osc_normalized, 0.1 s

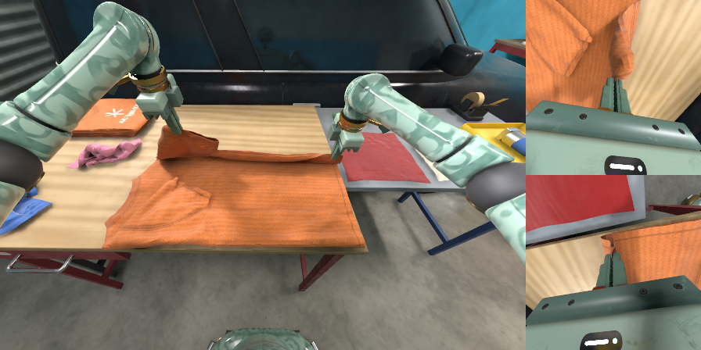R 621 -234 866, 12 -1 -99, -99 1 -12, 2. L 613 237 970, 12 0 -99, 99 0 12, 2. Base. Head 0 49. Camera 198 0 1249, 66 0 -75, 0 -100 0

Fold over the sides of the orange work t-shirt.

[-0.022, -0.009, -0.001, -0.001, -0.020, -0.001, 0.99, -0.056, 0.001, -0.016, -0.002, -0.017, 0.001, 1.00, 0.000, 0.000, 0.000, 0.000, 0.000]
